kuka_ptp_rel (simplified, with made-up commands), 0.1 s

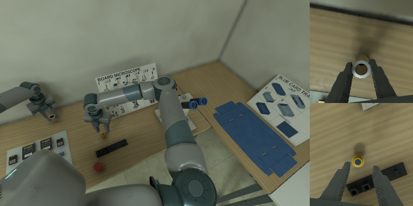R joints 85 15 -100 101 -98 81 -72, 541 9 96, 0 -1 -100, -35 -93 0, 48. L joints 85 31 -109 60 97 -69 58, 750 317 45, 0 0 -100, 49 -87 0, 36. Torso joints 747. Base. Camera 48 -98 909, 59 -24 -77, -29 -96 8

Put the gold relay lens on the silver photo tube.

R: PTP_REL {A1 -0.33, A2 -0.22, A3 -0.13, A4 -0.45, A5 -0.18, A6 -0.16, A7 -0.10}
L: GRIP(26.0)
